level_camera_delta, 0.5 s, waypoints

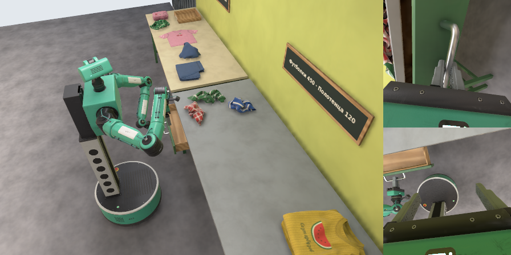R -226 1159 1365, 8 100 2, 24 0 -97, 110. L -333 1581 1724, 83 52 20, -50 85 -13, 12. Base. Camera 2297, -4 68 74, 100 6 0

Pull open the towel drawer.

R500500500 L418500481500499501488 B500500500
